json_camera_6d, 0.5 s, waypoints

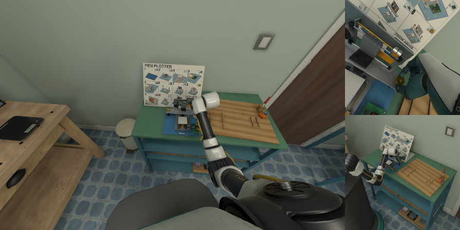R 171 -29 787, -1 63 78, 5 -78 63, 7, tips 14 31 124, 17 63 125, 7 44 66, -9 41 58, -21 40 53. Base. Head -15 48. Camera 655, 1 -65 -76
{"arm": {"position": [0.171, -0.029, 0.787], "rotation": [-0.999, -0.046, 0.022, 0.049, -0.777, 0.628], "gripper": 0.007, "thumb": [0.014, 0.031, 0.124], "index": [0.017, 0.063, 0.125], "middle": [0.007, 0.044, 0.066], "ring": [-0.009, 0.041, 0.058], "little": [-0.021, 0.040, 0.053]}, "base": [0.000, 0.000, 0.000], "head": [-0.260, 0.837]}

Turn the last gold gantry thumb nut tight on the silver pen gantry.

{"arm": {"position": [0.170, -0.030, 0.788], "rotation": [-0.971, -0.188, 0.146, 0.238, -0.753, 0.613], "gripper": 0.000, "thumb": [0.020, 0.061, 0.111], "index": [0.021, 0.033, 0.111], "middle": [0.007, 0.044, 0.064], "ring": [-0.010, 0.042, 0.057], "little": [-0.021, 0.041, 0.052]}, "base": [0.000, 0.000, 0.000], "head": [-0.260, 0.837]}
